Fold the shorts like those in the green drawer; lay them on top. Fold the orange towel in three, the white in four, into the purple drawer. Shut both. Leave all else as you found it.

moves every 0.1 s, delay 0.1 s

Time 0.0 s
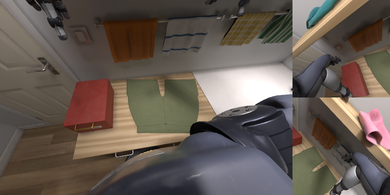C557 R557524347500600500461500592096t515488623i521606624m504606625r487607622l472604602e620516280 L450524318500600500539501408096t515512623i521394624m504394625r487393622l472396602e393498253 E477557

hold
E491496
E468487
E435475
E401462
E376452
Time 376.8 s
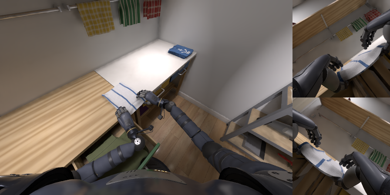C552 R489643357429561536446421527042t517521624i521576625m504580625r487578622l473580610e575625267 L463643330459560568531580448049t515483624i521421625m504419625r487422622l473420609e421631241 E500552

R502495499t498494501i500501500m500499500r500501500l500502500 L503495500t500499500i500502500m500503500r500502500l500502500
R502496499t500499500 L503495501t501495500i500503500m500501500r500505500l500506500
R501496499m500501500r500498500l500497500 L503496502t500498500i500502500m500502500r500502500l500502500
R500497500t501506500i500498500m500499500r500495500l500494500 L502497502t500495500i500503500r500505500l500505500
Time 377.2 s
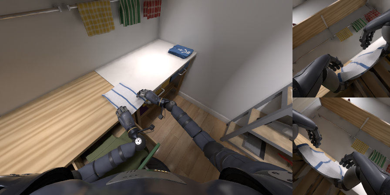C552 R489641356429561536446420527049t515514624i521578625m504578625r487578622l473581609e576625267 L465641330459560568531580448047t515484624i521423625m504422625r488422622l473421609e423632242 E500552

R500497500t500502500i500499500r500499500l500499500e498501499 L502497501t500501500i499500500r500499500l500498500
Rt500505500i500498500r500496500l500496500 Lt500501500
Rt500499500i500499500m500499500r500502500l500502500 Li500499500
Ri500500501 L500500500
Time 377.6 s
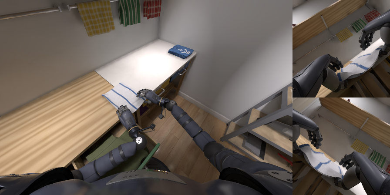C552 R489640356429560536446420527044t515518624i521576625m504577625r487575622l473577609e576625267 L466640330459560568531580448044t515482624i521424625m504423625r488424622l473422609e424632242 E500552

Ri500501500
hold
Rt500501500i500498499r500499500 Lt500499500i500501500m500501500r500501500l500501500
Rt500503500r500494500l500495500 Lt500497500r500506500l500506500
R501500500t500510499i500494500m500498500 Lt501491499i500505500m500502500
Rt500503500i500499500m500499500 L499501500t500496500i500502500m500501500r500505500l500505500
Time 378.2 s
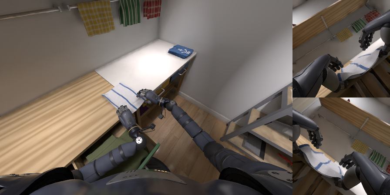C552 R489640356429560536446420527043t515518624i521575625m504577625r487575622l473578609e576625267 L466640330459560568531580448043t515482624i521424625m504424625r488425622l473422609e424632242 E500552

Rt501510499i500495500m500497500r500498500l500497500 Lt500491498i500505499m500503499r500503500l500503500
Rt500496500i500502500r500503500l500503500 Lt499503500i500499500m500501500r500497500l500497500
Rt500498500i500500501m500500501r500501500l500501500 Lt500502500i500501500r500499500l500499500
R500501500t500499500i500500501r500497500l500497500 Lt500502501r500502500l500502500
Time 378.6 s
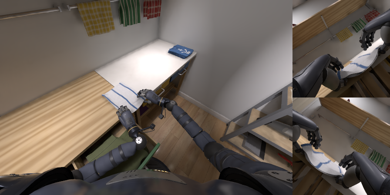C552 R490640356429560536446420527032t516526624i521571625m504574625r487571622l473573609e576625267 L465640330459560568531580448032t515475623i521429625m504426625r488430622l473427609e423632242 E500552

Rt500506500i500496500m500499500 Lt501494500i500503500m500501500
Rt500499500i500498499m500499499r500499500l500499500 Lt500498500i500501500r500504500l500504500
R500500501t500499501i500497500m500498500r500500499l499500500 Lt500493499i500504500m500503500r500503500l500503500
R500501500t500499500i500499500r500497500l500497500 L500501499t500501500i500501500m500501500
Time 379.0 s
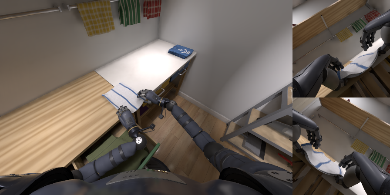C552 R490640356429560536446420527031t515526624i521570625m504574625r487569622l473571609e576625267 L465640330459560568531580448031t516474624i521430625m504427625r488431622l473429609e423632242 E500552

R501501500t500507499i500496499m500498500 L501502499t500494499i500504499m500501499
R502502499t500504500i500497500m500496500r500498500l500498500 L501502498t500495499m500501499r500501500l500501500
R502502499t500503500m500494500r500499500l500499500 L501502498t500493499i500503500m500502500l500501500
R501502499t500497501i500497501m500495500r500498500l500498500 L501502498t500501501m500503501r500502500l500502500
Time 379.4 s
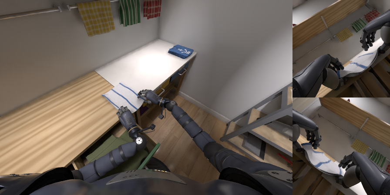C552 R490641356429560536446420527027t515527624i521567625m504572625r487566622l473569609e576625266 L466641330459560568531580448025t515470623i521433625m504428624r488433622l473431609e424632242 E500552

R501502499i500497500m500495500r500497500l500497500 L501502499t500501502i500502501m500504501r500502500l500503500
R502502499i500496500m500494500r500496500l500496500 L501502499t500500501i500503500m500504500r500504500l500504500
R502502499t500506499i500496499m500499499r500495500l500494500 L500502499i500504500m500505500l500504500
R502502499t501517496i500492498m500497499r500495500 L500502498t500496500i500505500m500505500r500504500l500504500
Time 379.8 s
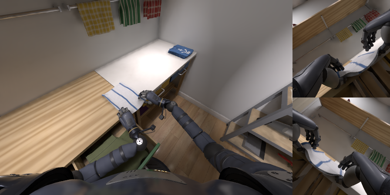C552 R491642356429560536446420527024t515525625i521564626m504565626r487564621l473566609e576625266 L466642329459560568531580448021t515470624i521435625m504432625r488436622l473434609e424632241 E500552

R501502499t500507500i500496500m500495500 L501502498t500496500m500505500r500504500l500504500
R501502500i500497501m500496501r500497500l500497500 L501502498i500505500m500505500r500504500l500504500
R501502500t499498502i500498501m500496501r500497500l500497500 L501502499t500496500i500505500m500505500r500504500l500504500
R502502499t500503501i500495500m500495500r500495500l500494500 L501502499t500496500i500505500m500505500r500505500l500505500
